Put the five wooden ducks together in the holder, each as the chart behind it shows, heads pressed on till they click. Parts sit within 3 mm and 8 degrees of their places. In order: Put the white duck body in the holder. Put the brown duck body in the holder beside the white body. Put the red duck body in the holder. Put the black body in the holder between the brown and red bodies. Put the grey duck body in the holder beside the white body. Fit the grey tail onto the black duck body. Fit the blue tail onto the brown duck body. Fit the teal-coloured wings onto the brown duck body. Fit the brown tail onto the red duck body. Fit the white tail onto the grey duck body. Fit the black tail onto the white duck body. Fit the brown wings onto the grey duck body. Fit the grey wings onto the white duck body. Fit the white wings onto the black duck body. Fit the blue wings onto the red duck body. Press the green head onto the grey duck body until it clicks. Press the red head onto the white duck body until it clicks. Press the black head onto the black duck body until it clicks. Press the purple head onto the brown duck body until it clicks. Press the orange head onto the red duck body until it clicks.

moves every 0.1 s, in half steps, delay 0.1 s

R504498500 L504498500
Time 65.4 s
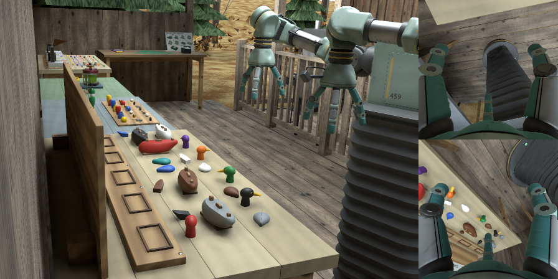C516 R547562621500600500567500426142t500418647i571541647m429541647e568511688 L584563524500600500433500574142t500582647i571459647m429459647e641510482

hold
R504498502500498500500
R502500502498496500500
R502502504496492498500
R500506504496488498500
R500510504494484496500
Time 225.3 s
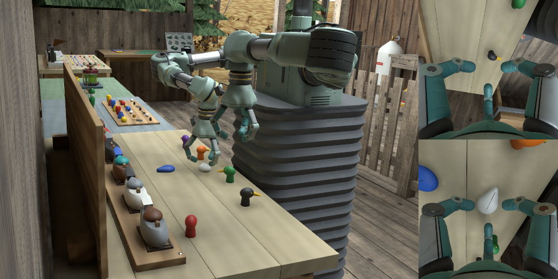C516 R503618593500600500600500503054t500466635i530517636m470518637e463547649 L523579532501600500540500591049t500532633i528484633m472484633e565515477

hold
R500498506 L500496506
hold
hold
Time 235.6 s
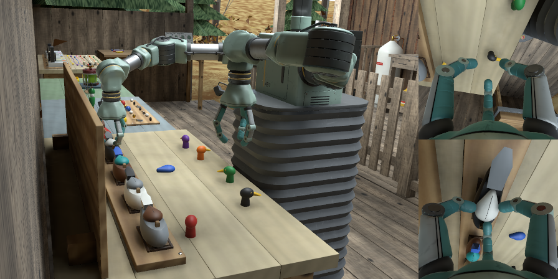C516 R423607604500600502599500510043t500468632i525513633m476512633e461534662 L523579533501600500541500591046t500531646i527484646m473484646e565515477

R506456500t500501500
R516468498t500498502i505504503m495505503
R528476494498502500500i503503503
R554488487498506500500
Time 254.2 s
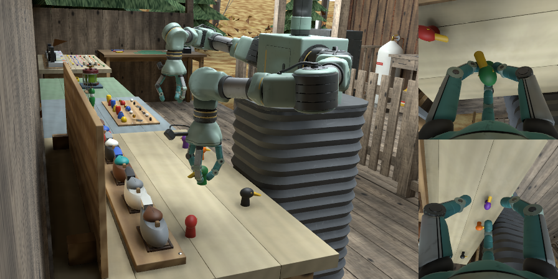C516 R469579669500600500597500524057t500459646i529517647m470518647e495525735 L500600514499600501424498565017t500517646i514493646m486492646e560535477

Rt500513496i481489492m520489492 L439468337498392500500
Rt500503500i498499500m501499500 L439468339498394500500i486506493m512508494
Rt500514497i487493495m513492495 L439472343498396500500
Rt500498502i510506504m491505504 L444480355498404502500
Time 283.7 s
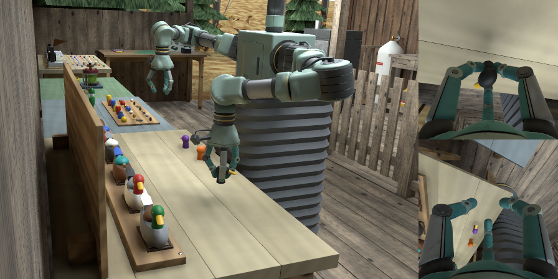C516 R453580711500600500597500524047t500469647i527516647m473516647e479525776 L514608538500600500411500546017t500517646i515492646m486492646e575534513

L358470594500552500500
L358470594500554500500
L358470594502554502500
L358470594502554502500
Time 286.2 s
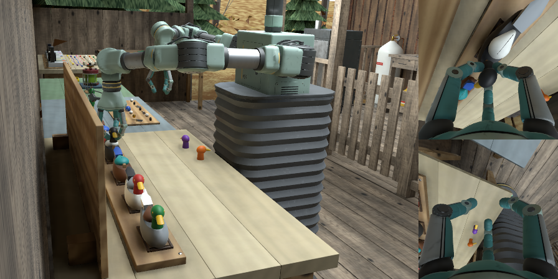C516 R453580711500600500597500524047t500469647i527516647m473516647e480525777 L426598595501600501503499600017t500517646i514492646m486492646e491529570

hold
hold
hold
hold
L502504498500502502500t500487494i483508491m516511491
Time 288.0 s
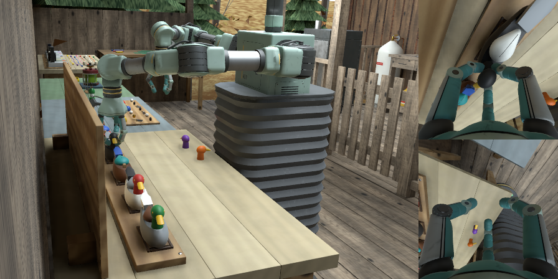C516 R453580711500600500597500524047t500469647i527516647m473516647e480525776 L426603595500600501505499600015t500515644i513491645m487492645e492532569

L504520498
L504526498
L504532498
L504532498
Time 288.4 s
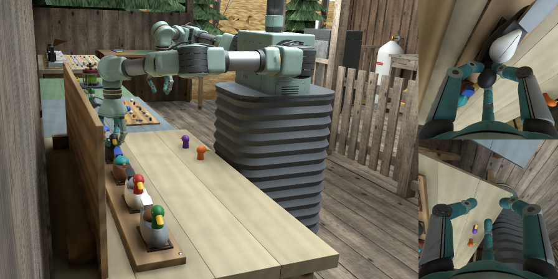C516 R454580712500600500597500524047t500469647i527516647m473516647e480525776 L426604595500600501505499600015t500515644i513491645m487492645e492533569

L504528498
hold
hold
L504518498
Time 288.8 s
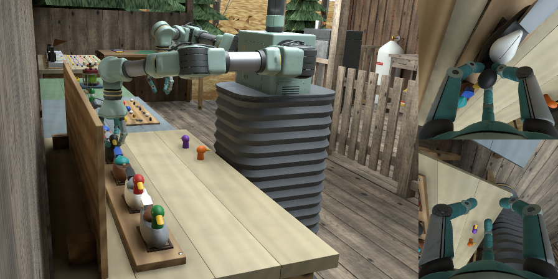C516 R454579712500600500597500524047t500469647i527516647m473516647e479525776 L426605595499600501505499600015t500515644i513492645m487492645e491534570

L504506498
L504498498
L504490498
L504490498
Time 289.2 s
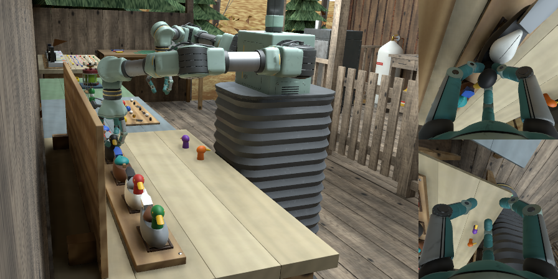C516 R453580711500600500597500524047t500469647i527516647m473516647e479525776 L426605595500600501505499600015t500515644i513492645m487493645e491533570

hold
hold
L506492500
hold
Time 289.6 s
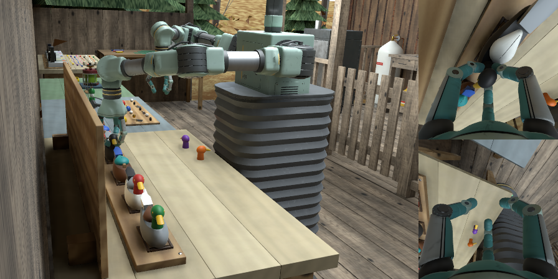C516 R453580711500600500597500524047t500469647i527516647m473516647e480525777 L426604595500600501505499600015t500515644i513492645m487492645e492532569

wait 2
L504500498
L504502498t500477486i470517477m530517477
Lt500492496i489507494m511507494
Lt500501500i501500500m499500500
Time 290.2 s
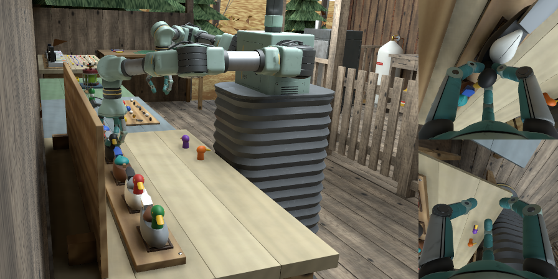C516 R453580711500600500597500524047t500469647i527516647m473516647e480525777 L426604595500600501505499600015t500516645i513492645m487492645e492532569

L504494500t500502500i501499500m498499500
L504492500t500502500i502498500m498499500
L504490500t500503500i502498500m497498500
L504486500t500511501i510494500m490494500
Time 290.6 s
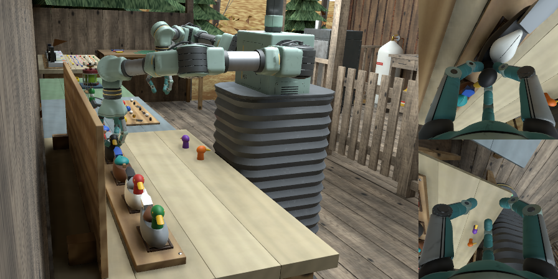C516 R453580711500600500597500524047t500469647i527516647m473516647e480525777 L426604594500600501505499600021t500519645i516491646m484491646e492532569

L504476498t500509501m488493500
L504468498t500507501m492495501
L504462498m497498501
L504460500
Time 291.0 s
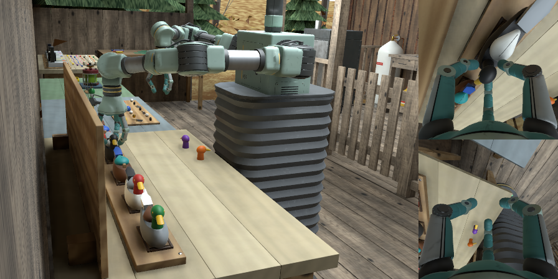C516 R453580711500600500597500524047t500469647i527516647m473516647e480525777 L426601594500600501505499600042t500528646i525485646m474485646e492531569

L504450500t500501500
L504444500i500500501
L506448502
L508458504t500502500i501500500m499499500
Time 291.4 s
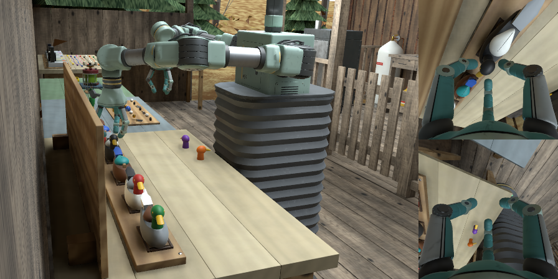C516 R453580711500600500597500524047t500469647i527516647m473516647e480525777 L426596595500600501505499600044t500529646i526485646m474485647e492526569

L518470512
L528476522
L549488545500502500500
L567498565
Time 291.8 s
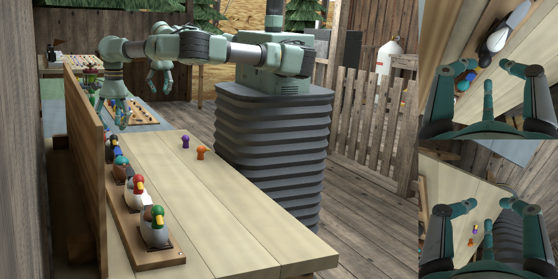C516 R453580711500600500597500524047t500469647i527516647m473516647e480525777 L427589596500600501505499600046t500531646i526485646m473484647e493522568

L587512587500504500500e508506482
L600522600500504500500e502516490
L608532608500504500500e496526500
L610536612500504500500
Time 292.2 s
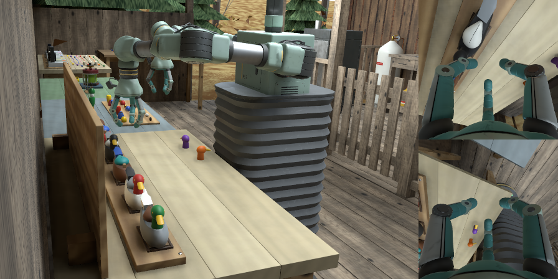C516 R453580711500600500597500524047t500469647i527516647m473516647e480525777 L439590608500600500507500600047t500531646i527485646m473484647e495522564

L612538612500504500500
L612538612500504500500
L612538612500504500500
L610538612500504498500
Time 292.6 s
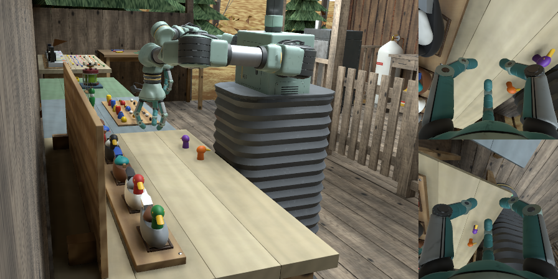C516 R453580711500600500597500524047t500469647i527516647m473516647e480525777 L454596624499600500509500600047t500531646i527485646m473484647e493526567

L608538608500504498500
L604536604500504498500e473544572
L592532592502504500500
L577524577
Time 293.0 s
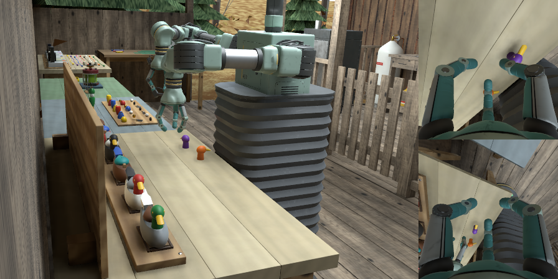C516 R453580711500600500597500524047t500469647i527516647m473516647e480525776 L473603643500600499511501599047t500531646i527485646m473484647e489531576

L551514549
L530506525
L514502508
hold
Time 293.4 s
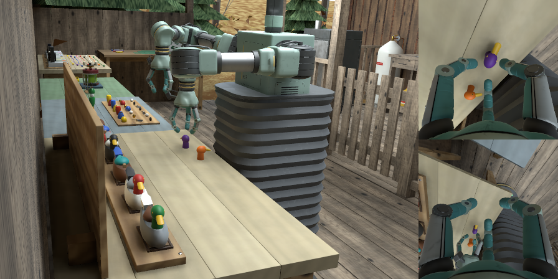C516 R453580712500600500597500524047t500469647i527516647m473516647e479525776 L483606653500600500513500599047t500532646i527485646m473484647e487536584

hold
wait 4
L500498498
hold
hold
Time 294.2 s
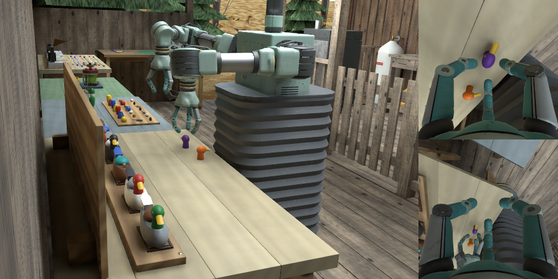C516 R453580711500600500597500524047t500469647i527516647m473516647e479525776 L483606654500600500513500599047t500532646i527485646m473484647e487536584

hold
hold
L502516500498502500500
L502536500
L502554500
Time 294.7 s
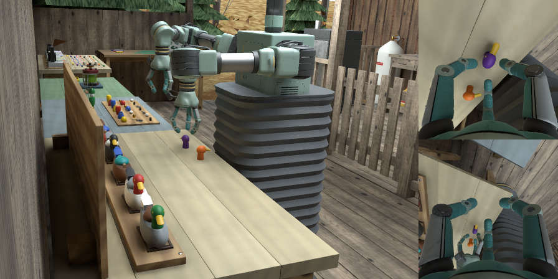C516 R453580711500600500597500524047t500469647i527516647m473516647e479525776 L483607654500600500513500599047t500532646i527485646m473484647e487536585

L504560500
L504554500
L504544498
L502526498
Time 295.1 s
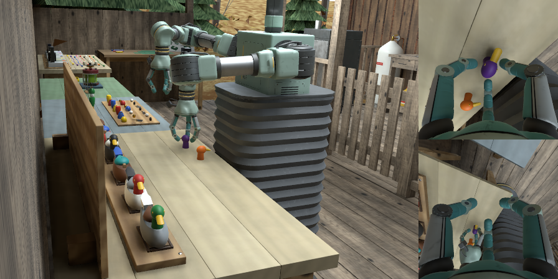C516 R453580711500600500597500524047t500469647i527516647m473516647e479525776 L483616654500600499513501599047t500532646i527485646m473484647e487542586

hold
hold
Lt500496500i497502500m504503499
Li496502500
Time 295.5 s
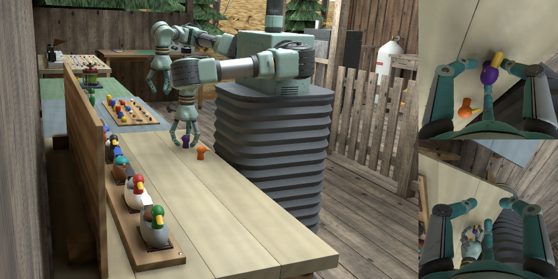C516 R453580711500600500597500524047t500469647i527516647m473516647e479525776 L483619654500600499513501599047t500532646i527485646m473484647e487544586

Lt500496500m504503500
Lt500496500i496502500m504502500
Lt500496500i496502500m504502500
Lt500496500m504502500
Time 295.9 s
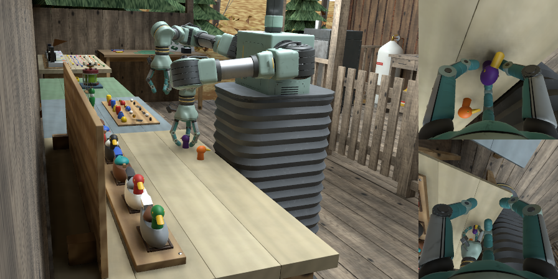C516 R453580711500600500597500524047t500469647i527516647m473516647e479525776 L483619654500600499513501599037t500527646i523487646m477487646e487544586

Lt500496500i496502500m504502500
Lt500496500i496502500m504502500
Lt500496500i496502500m504502500
Lt500496500i496502500m504502500
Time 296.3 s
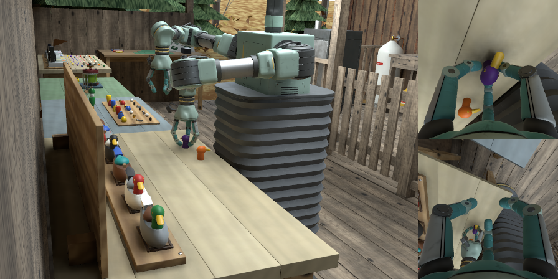C516 R453580711500600500597500524047t500469647i527516647m473516647e479525776 L483619654500600499513501599027t500521646i518489646m482489646e487544586

Lt500496500i496502500m504502500
Lt500496500i496503500m504503500
Lt500498499i497502498m503502498
Lt500495497i492505495m508505495
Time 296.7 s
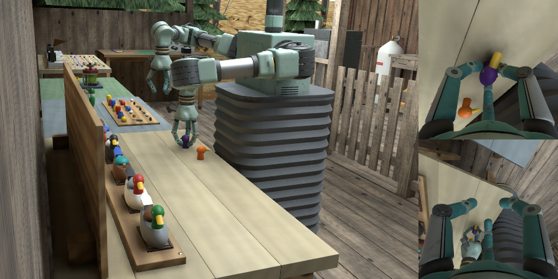C516 R453580711500600500597500524047t500469647i527516647m473516647e479525776 L483619654500600499513501599020t500518647i516490647m484491647e487544586

Lt500491495i487508492m513507492
Lt500490496m513507493
Lt500491496
Lm513506494
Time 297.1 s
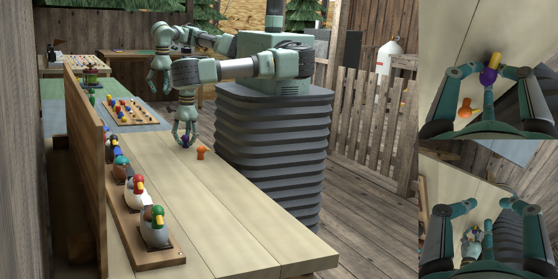C516 R453580711500600500597500524047t500469647i527516647m473516647e479525776 L483619654500600499513501599017t500517646i515491646m485492646e487544586

hold
hold
L504488500
L502476498
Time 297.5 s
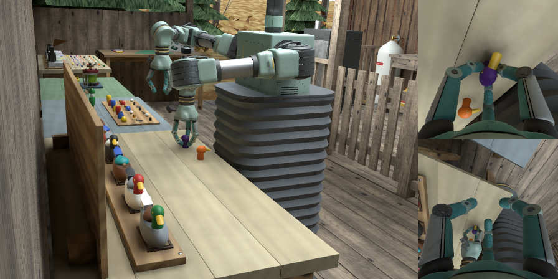C516 R453580711500600500597500524047t500469647i527516647m473516647e479525776 L483619654500600499513501599017t500516646i515491646m486492646e487544586

L502466496500496500500
L498464488500492500500
L492462474500478500500
L485458454500462500500
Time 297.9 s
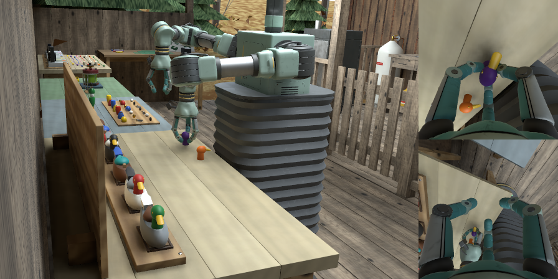C516 R453580711500600500597500524047t500469647i527516647m473516647e479525776 L483616653500600499513501599017t500516646i515491646m486492646e487542585

L473456426500438500500e519488430
L466458399500418500500e530496410
L456460379500402500500
L452464367498392500500
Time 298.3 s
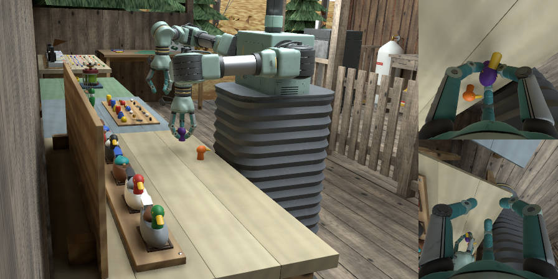C516 R453580711500600500597500524047t500469647i527516647m473516647e479525776 L479609644500600499484501599017t500516646i515491646m486492646e489539576

L450468361498388500500
L450470359498386500500m513505493
L450470359498384500500
L450470359498384500500
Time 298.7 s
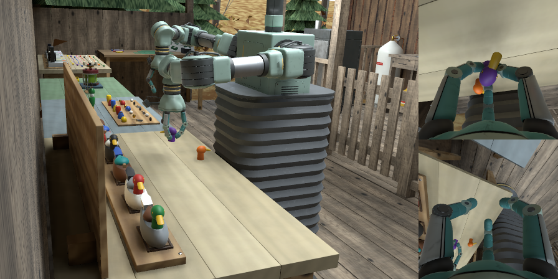C516 R453580711500600500597500524047t500469647i527516647m473516647e480525776 L472605625501600499437501578017t500516646i515491646m486492646e497539559

L450470359500384500500
L450470359500384500500
L450470359500384500500
L450470359500384500500e541506457
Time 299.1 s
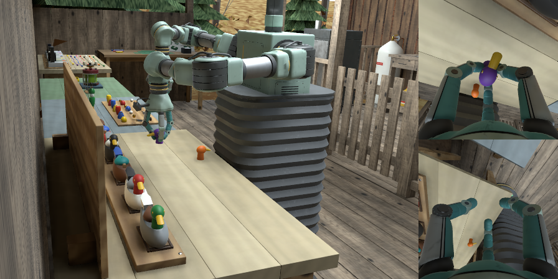C516 R453580711500600500597500524047t500469647i527516647m473516647e480525777 L463600603502600500403502525017t500516646i515491646m486492646e506538546

L450470359500384500500
L452472359500384500500
L452474359500386500500
L454476363500390500500
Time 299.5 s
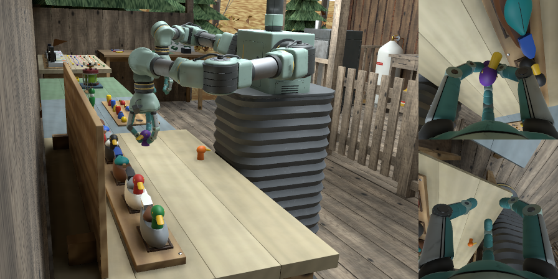C516 R453580711500600500597500524047t500469647i527516647m473516647e480524777 L453595579502600502411502455017t500516646i515491646m486492646e512538539

L456484373500398500500
L462492389500410500500
L473504416498432500500
L483512444498454500500
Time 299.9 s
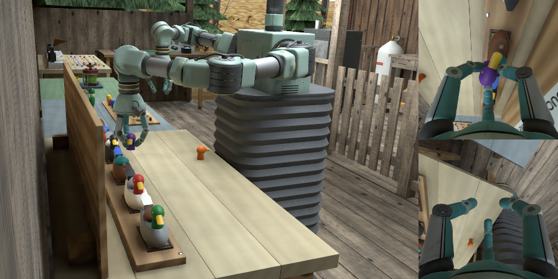C516 R453580711500600500597500524047t500469647i527516647m473516647e480524777 L446593558501600503450503413017t500516646i515491646m486492646e513538538

L493520468498472502500i487506493
L496522482
L500518492
hold
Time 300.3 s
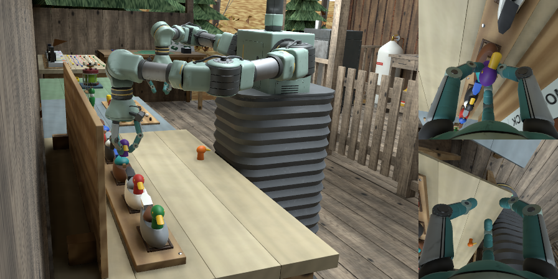C516 R453580711500600500597500524047t500469647i527516647m473516647e480524777 L443595551501600503469503405017t500516646i515491646m486492646e513539538

hold
hold
hold
L506510498502500500500t500484491i477513485m523511485
L508520498506500500500t500473483i466519472m535518472
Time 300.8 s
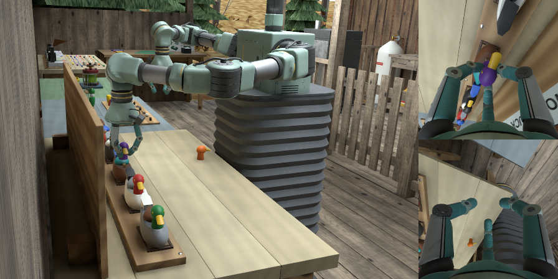C516 R453580711500600500597500524047t500469647i527516647m473516647e480524777 L443597550500600502471502404017t500516646i514491646m486492646e513540538

L508526498t500470480i463521466m538520466
L506522498t500471480
L504516498i463522466
L504512498
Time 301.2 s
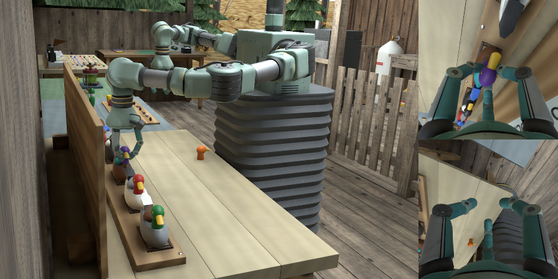C516 R453580711500600500597500524047t500469647i527516647m473516647e480524777 L443601550500600505471505404015t500514645i514491645m487492645e514543538

L504512500t500472481
L504512500
hold
hold
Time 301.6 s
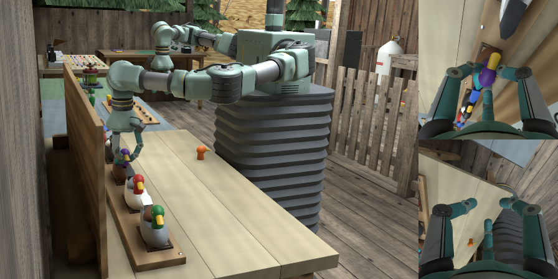C516 R453580711500600500597500524047t500469647i527516647m473516647e480524777 L443602550500600505471505404015t500514644i514491645m487491645e514544538

hold
L502514498500500498500
L502520498
L504528500
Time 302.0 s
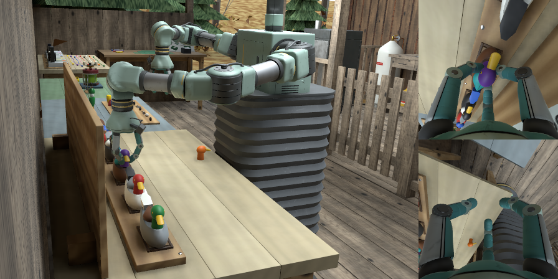C516 R453580711500600500597500524047t500469647i527516647m473516647e480524777 L443603550500600505471505404015t500514644i514491645m487491645e514544538

L504534500
L504536498
L502534498t500472480m536522466
hold
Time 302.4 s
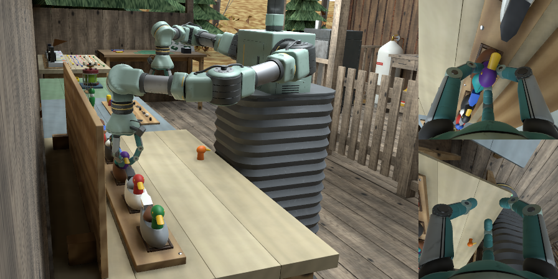C516 R454580712500600500597500524047t500469647i527516647m473516647e480524776 L443605550500600505471505404015t500514644i514491645m487491645e513545539

L504526500
L504518500
L504506498
L504498498
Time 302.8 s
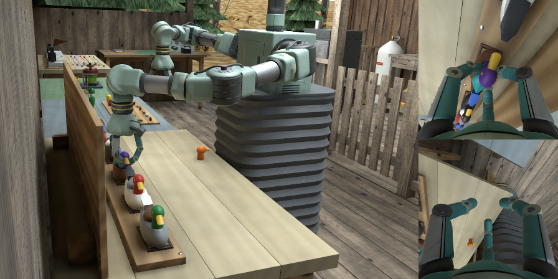C516 R454580712500600500597500524047t500469647i527516647m473516647e479524776 L443605550500600505471505404015t500514644i514491645m487492645e513545539

L504490498
L504490500
L504490500
L504490500
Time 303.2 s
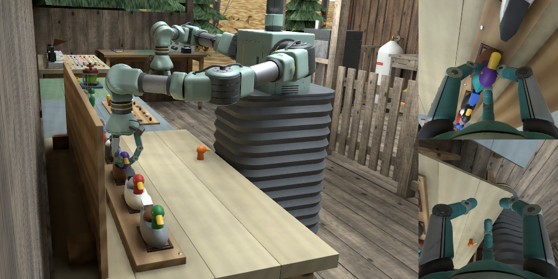C516 R453580711500600500597500524047t500469647i527516647m473516647e480524776 L443604550501600505471505405015t500514644i513491645m487492645e513545539

hold
hold
hold
hold
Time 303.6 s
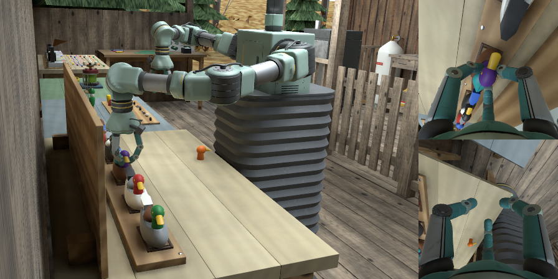C516 R453580711500600500597500524047t500469647i527516647m473516647e480524777 L443604550501600505471505404015t500514644i513491645m486492645e513544539

L502500500
R504498496 Lt500478486i471518477m530517477
R516504474 Lt500492496i489507494m511507494
R529514446 Lt500501500i500499500m499500500
R546524413 L504496498t500502500i501499500m499499500
R558530387 L504494498t500502500i502498500m498498500
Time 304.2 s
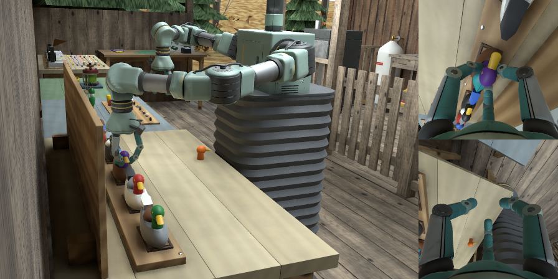C516 R455581709500600500597500524047t500469647i527516647m473516647e478524775 L443604550501600505471505404018t500516645i514491645m485492645e513544539

R566536371 L504490498t500503500i503498500m497498500
R572538363 L504486498t500511501i509495500m491494500
R574540359500498500500 L504478500t500513501i509496501m491495501
R576540357 L504468500t500509501
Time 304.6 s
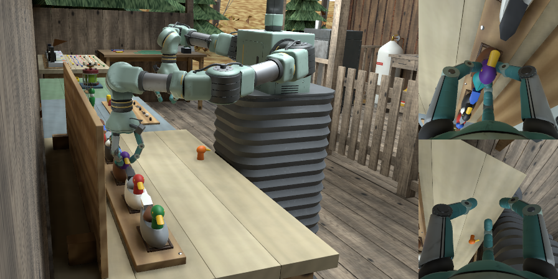C516 R463586690500600501597500524047t500468647i527516647m473516647e463524760 L443603550501600505471505404028t500522645i518488645m481489646e513544539

R574540357e417528315 L504462500t500503501
R576540357e433532311 L504458500
R576540359 L504452500
R576540359 L504444500
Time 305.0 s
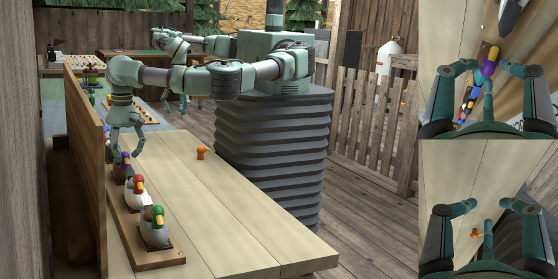C516 R473592670500600501597500525047t500468647i527516647m473516647e449528731 L443599550501600505471505404043t500530646i525485646m475486646e513541538

R574538359 L508444500
R574540359 L514452502i501500500
R572538363498498500500 L530458503
R570538369 L550460503498500500500
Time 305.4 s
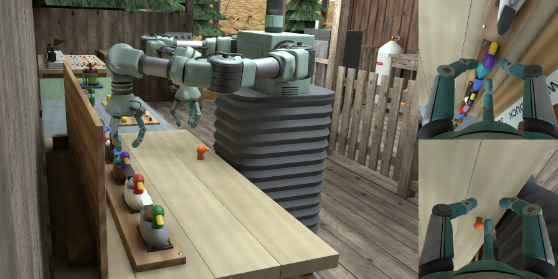C516 R486599645500600501597500525047t500468647i527516647m473516647e445535700 L444590550501600505471505404043t500530647i525485646m475486646e514536537

R562532383 L582460503
R554528403 L610464504496500500500
R537516437 L634468504
R521508468 L646474505496500500500
